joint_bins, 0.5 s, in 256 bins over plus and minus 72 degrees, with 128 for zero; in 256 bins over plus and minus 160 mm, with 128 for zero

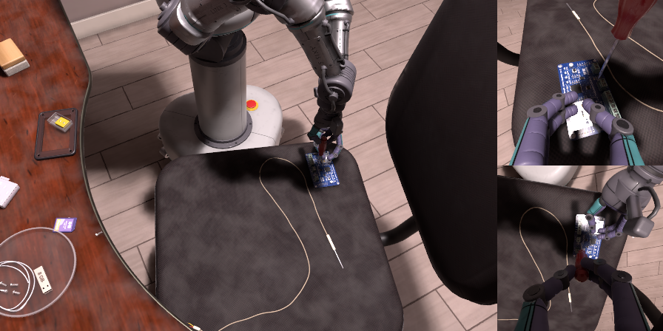R joints 141 10 -3 110 -12 -30 -37, 323 -228 619, 0 0 -100, 78 62 0, 6, tips 0 -9 95, 8 6 96, -8 11 96. L joints 80 -15 51 59 -33 -6 40, 341 -193 514, 14 -76 -64, -98 -18 -1, 4, tips 0 8 97, 8 -8 96, -8 -7 96. Torso joints 20. Camera 337 -774 1344, -17 51 -85, 95 31 0

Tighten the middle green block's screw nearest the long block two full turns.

127 146 141 128 89 119 64 0 128 128 128 128 128 128 128 128 128 128 128 128 128 128 128 128 15 128 128 128 128 128 128 128 127 128 128
